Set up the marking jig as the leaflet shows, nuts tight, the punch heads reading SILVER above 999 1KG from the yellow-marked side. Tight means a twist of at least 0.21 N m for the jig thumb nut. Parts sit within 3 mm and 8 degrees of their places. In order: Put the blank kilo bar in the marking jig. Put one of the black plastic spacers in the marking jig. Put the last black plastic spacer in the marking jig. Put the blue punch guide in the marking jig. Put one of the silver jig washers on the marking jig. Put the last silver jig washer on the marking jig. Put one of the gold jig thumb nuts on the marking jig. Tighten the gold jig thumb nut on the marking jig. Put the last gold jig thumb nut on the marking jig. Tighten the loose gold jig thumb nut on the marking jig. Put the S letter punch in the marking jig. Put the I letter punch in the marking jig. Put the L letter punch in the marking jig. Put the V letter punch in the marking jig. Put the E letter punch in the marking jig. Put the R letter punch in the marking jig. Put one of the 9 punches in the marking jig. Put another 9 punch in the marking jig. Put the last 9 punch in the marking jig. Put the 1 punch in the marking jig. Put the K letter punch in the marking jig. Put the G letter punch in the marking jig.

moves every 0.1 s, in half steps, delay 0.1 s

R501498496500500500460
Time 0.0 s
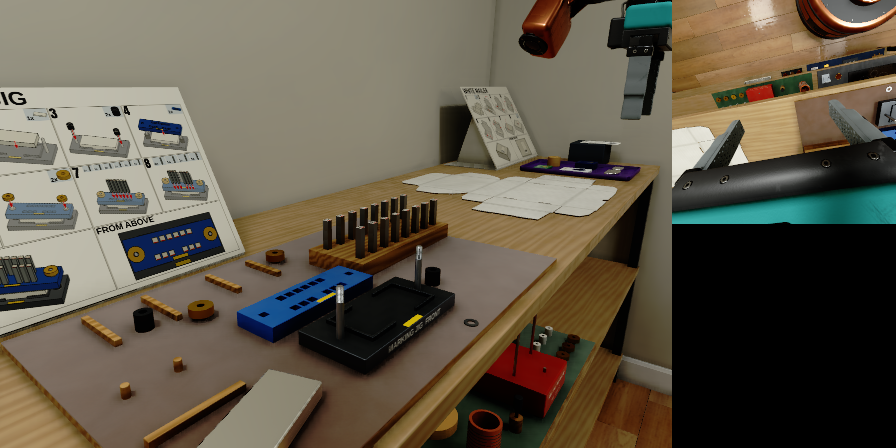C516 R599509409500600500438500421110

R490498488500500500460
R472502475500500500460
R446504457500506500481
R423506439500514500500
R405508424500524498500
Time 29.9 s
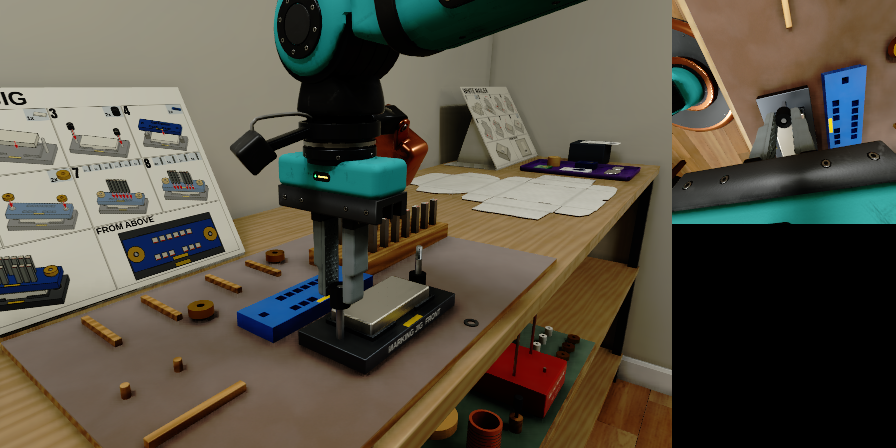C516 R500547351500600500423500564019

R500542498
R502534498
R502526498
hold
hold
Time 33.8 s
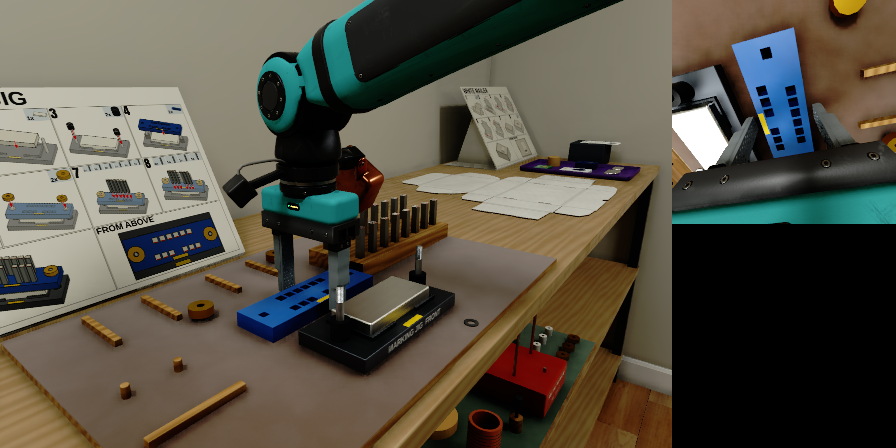C516 R491560377500600500423500564072

R500500498
hold
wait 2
R502498498500500500460
R502498498500500500460
R502498498500500500460
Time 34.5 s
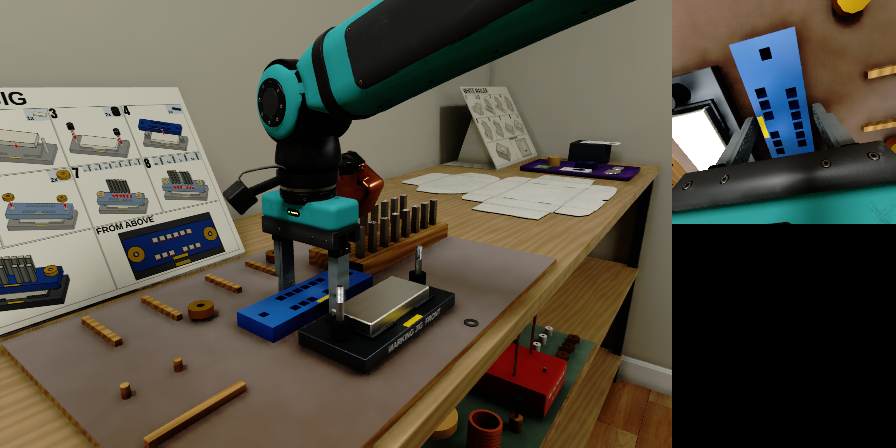C516 R491561377500600500423500564062

R502498498500500500490
R502498500500500500490
R500498500500500500490
hold
R500498498
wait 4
R500474498
R500450498
R500412498
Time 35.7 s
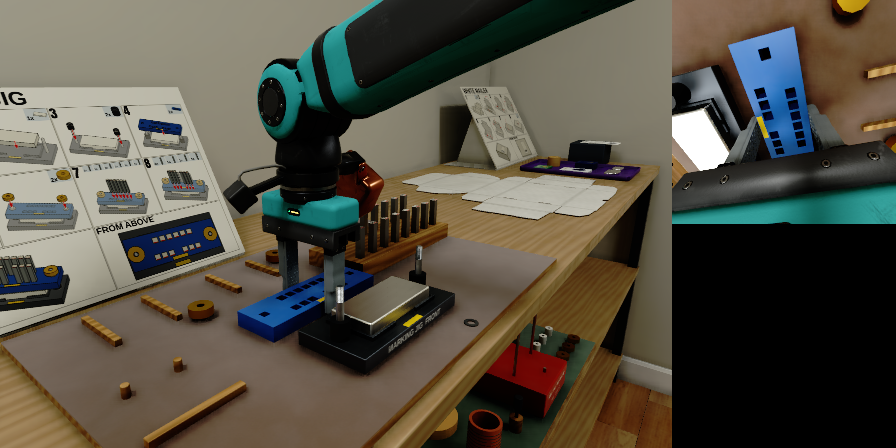C516 R491560377500600500423500564058

R505384497
R523372485
R545376473
R577406454
R597444441
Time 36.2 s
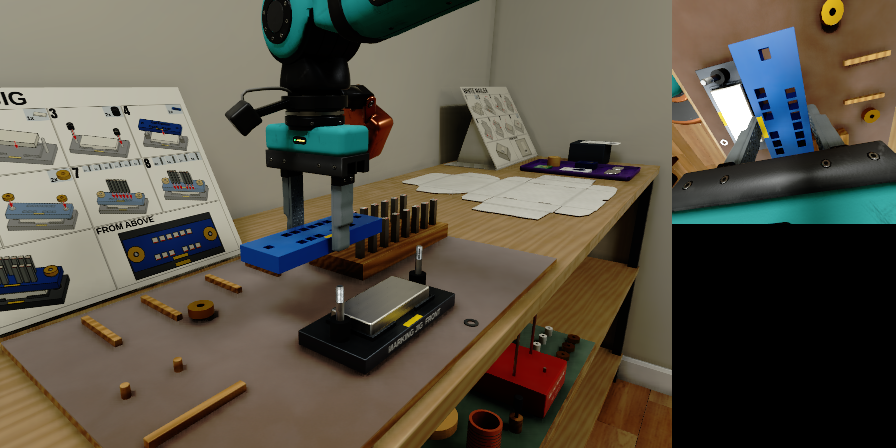C516 R495539375500600500423500564058

R599486439
R587514449
R558530467
R532536481
R513526492
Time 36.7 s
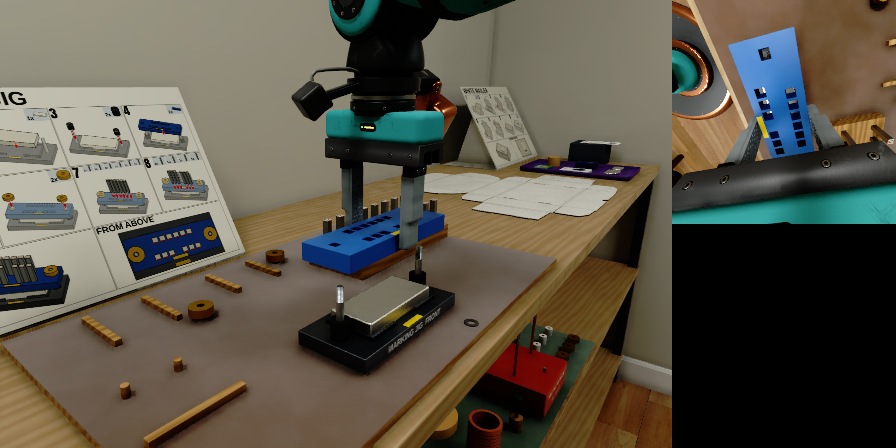C516 R511538365500600500423500564058

R505514495
hold
hold
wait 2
R500500500
R498504500
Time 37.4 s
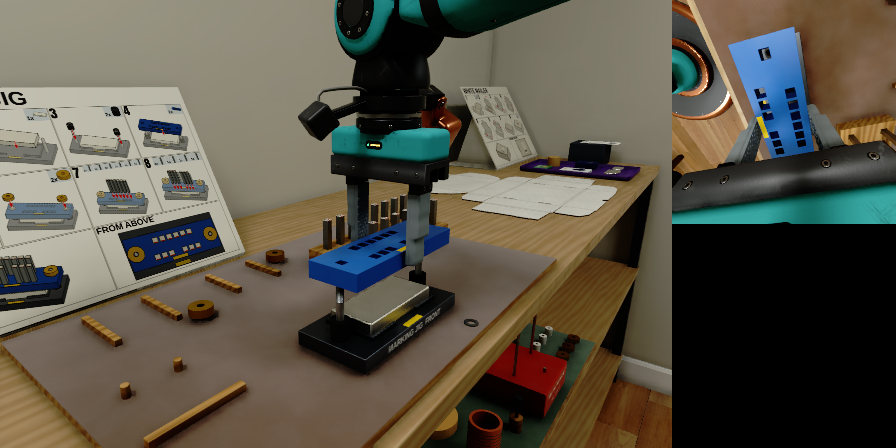C516 R512541365500600500423500564058

R498510498
R500514498
R502518498
R502522498
R500524498
